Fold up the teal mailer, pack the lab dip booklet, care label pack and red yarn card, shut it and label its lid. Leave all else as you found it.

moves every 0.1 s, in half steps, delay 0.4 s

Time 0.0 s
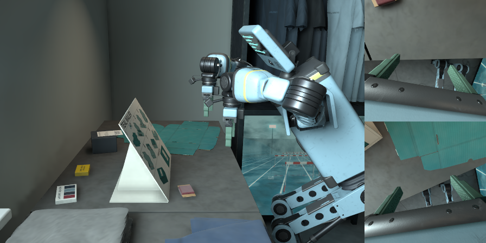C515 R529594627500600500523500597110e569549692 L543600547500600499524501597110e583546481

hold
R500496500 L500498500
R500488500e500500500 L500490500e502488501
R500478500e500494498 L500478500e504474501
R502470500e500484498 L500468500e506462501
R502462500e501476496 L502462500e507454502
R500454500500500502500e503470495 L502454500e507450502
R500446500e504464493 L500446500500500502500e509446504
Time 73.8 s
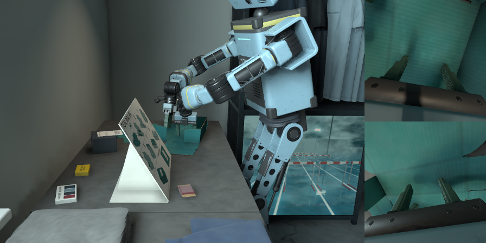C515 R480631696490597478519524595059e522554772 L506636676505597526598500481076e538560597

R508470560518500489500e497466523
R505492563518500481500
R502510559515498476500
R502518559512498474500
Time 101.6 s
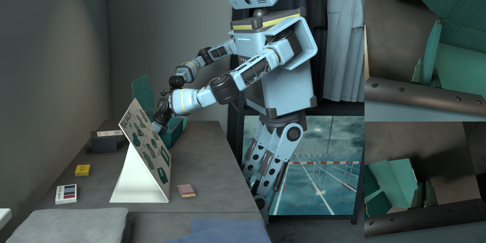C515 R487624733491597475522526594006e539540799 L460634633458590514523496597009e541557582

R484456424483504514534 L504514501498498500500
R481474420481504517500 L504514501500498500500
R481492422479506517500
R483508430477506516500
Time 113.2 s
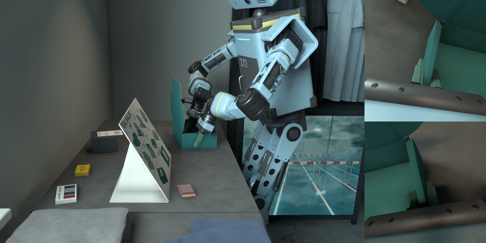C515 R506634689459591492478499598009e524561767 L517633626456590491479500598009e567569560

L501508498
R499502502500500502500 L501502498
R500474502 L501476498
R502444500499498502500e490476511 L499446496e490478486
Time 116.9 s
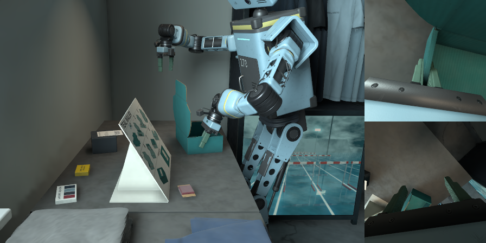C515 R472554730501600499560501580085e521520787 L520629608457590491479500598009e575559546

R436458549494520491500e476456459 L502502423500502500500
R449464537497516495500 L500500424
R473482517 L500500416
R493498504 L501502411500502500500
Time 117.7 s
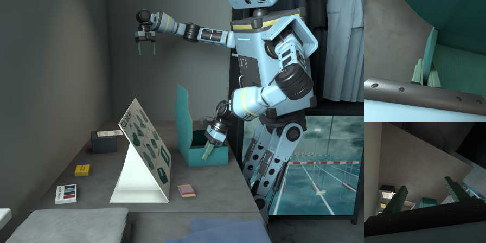C515 R448537748510599489578500563085e514505775 L521629570457590492482500598009e595540531

L500502442
L500502459500502500500
L501504479
L501506494500500500525
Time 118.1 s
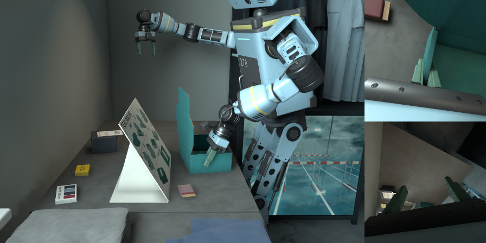C515 R448538748509599488578500562085e514506775 L522629554457590492483500599009e601534529

hold
hold
hold
hold
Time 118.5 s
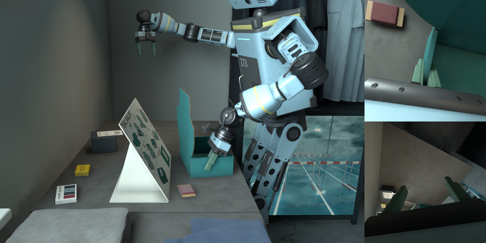C515 R448538748509599488578500562085e514506775 L522629548457590493484500599013e602533528

hold
hold
hold
L500460500
L501422498500498500500
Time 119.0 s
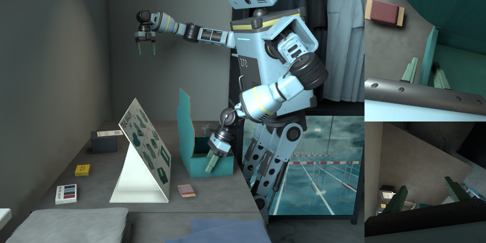C515 R448538748509599488578500562085e514506775 L522629548457590493484500599034e602533529

L503408487502488493500
L505416476507474486500
L505426460509458479500
L508436449512446474540
L509440442516440473540
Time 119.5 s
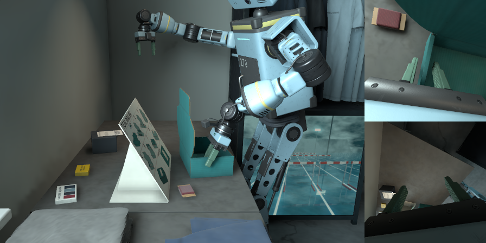C515 R448538748509599488578500562085e514506775 L522619548458590492482500598034e606527527

L509440442518440473540
L509440444521440474532
L507440445523440478500
L502440448524440482500e475490500
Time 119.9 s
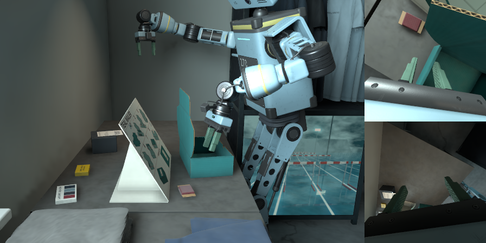C515 R448538748509599488578500562085e514506775 L524603538476596488450498586051e607523527

L493440452527440483500
L477438464528440487500
L462440478529440491500
L444440489530440495500
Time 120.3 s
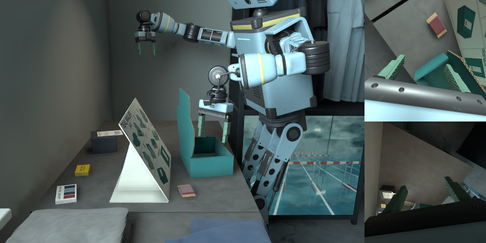C515 R448538748509599488578500562085e514506775 L526590526496600499416497555090e603521527

L432440498530440497500
L425440504531440501500
L423440504530440505500
L423440504529440509500
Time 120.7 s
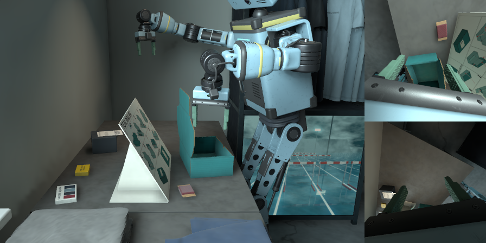C515 R448537748509599488578500562085e514506776 L520576519500598520401498511090e592521528

L425440506528440514500
L425440506529440516500
L429444505526444514500
L455466503514466509500
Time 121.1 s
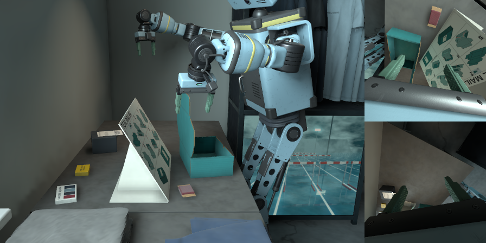C515 R448538748509599489578500562085e514506776 L503563520484591539406499465090e581521531

L484488500505488503500
hold
hold
hold
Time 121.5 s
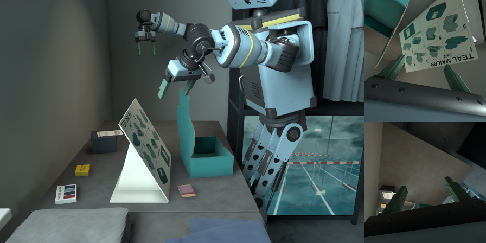C515 R448538748509599488578500562085e514506776 L488551521458579544429501430090e579520532

B501503502
B504507507
B506512512
B508517517
B511522521
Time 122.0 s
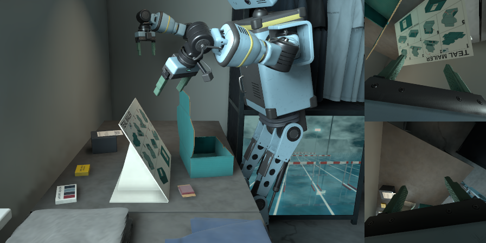C515 R448538747509599488578500563085e514506775 L487550520456579543430501428090e579520531

B513526525
B514529528
B516532531
B517535534
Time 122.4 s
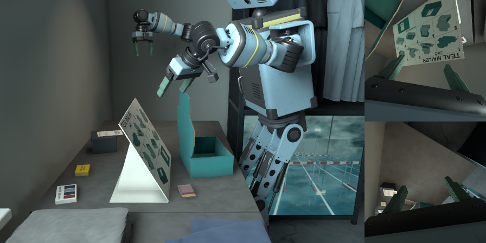C515 R443538732509599489575500566085e507506763 L493550507454579541434500425090e584520523

B517537535
B517537535
B518537536
L500498502 B518537536
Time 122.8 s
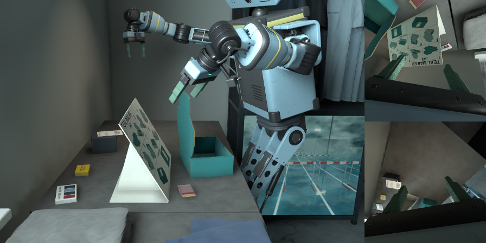C515 R435538707510599490569500572085e495506739 L503550486451579537440500420090e594520507

B517536535
B516534533
B515531531
B514528527
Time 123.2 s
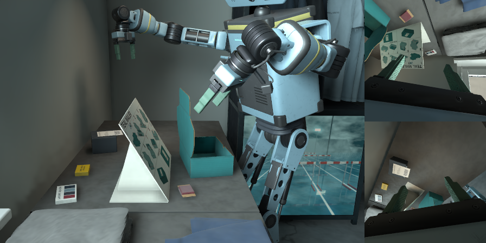C515 R428538670511599491561500579085e484506709 L519550459447579532449500414090e607520489

B512524523
B510521520
B508516515
B505510510
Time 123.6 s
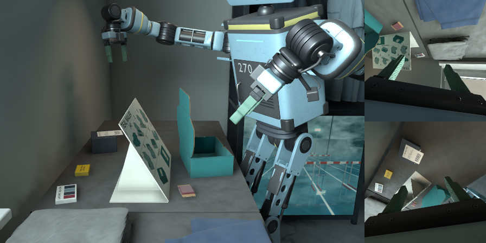C515 R425538634512599492552500585085e477506683 L538551434444579526459501409090e621520476

B503505505
hold
hold
hold
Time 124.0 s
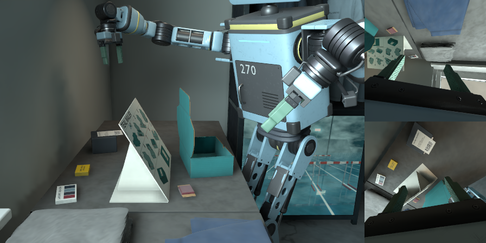C515 R425538617513599493548500588085e474506669 L548551423443579523463501407090e628520469

hold
hold
hold
hold
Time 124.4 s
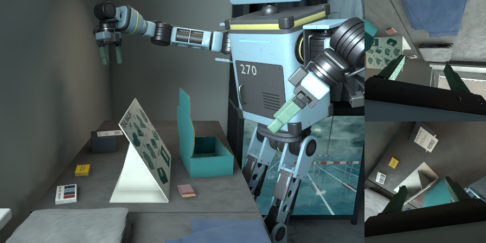C515 R424538617513599493548500588085e474506668 L548550423443579523463501407090e628520469

R500502500 L500502500
R500512500e495516497 L500512500e499514496
R498526499501500498500e489538497 L500526500501500498500e497532495
R498540499e483558498 L498540500e496550493
R498544500e482568502 L498544499e500560492
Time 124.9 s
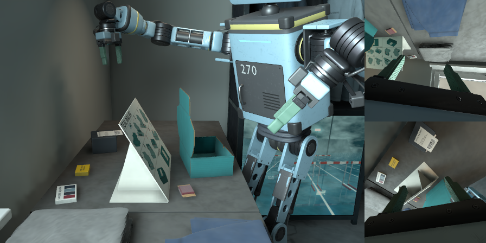C515 R425538617513599493548500588085e474506668 L548550423443579523463501407090e628520468

R500542500500500500500e485564508 L500544500500500500500e502560493
R502546501e486556510 L502546501e504558493
R500542500e488548511 L502542500e504556493
R500540500e490546511 L502540500e502556493
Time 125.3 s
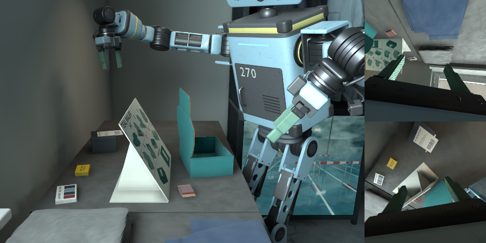C515 R424545617514599494548499588085e471517668 L548558423444580524463502407090e628530467

R500538500e492544508 L500538500e501554496
R500536502e494540508 L500536500e501550496
R502536500e494540508 L500538500e501550496
R500538500e493544506 L500538500e501552496
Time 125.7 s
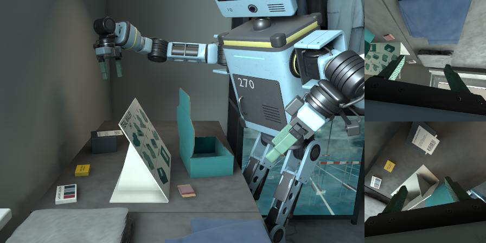C515 R424555617514599494548499588085e469529670 L548568423445580524463502407090e628543466

R500540500e495546505 L500538500e500554498
R500540500e495544505 L500538500e500552498
R500542500498500500500e496546507 L500544500500500502500e501552498
R500540500e495546505 L500542500e501552498
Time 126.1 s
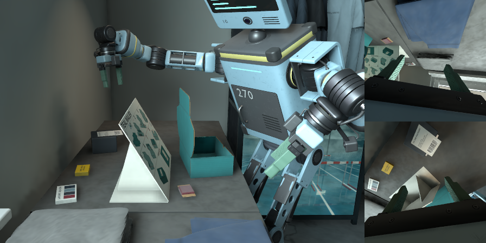C515 R424563617514599494548499588085e467538672 L548576423444580524463502407090e629554465

R500540500e497544505 L500542500e500552498
R500542500e497544503 L498542500e498550499
R500544500500500502500e497546503 L498544500e500550498
R500542500e497544503 L500542500498500500500e500550500
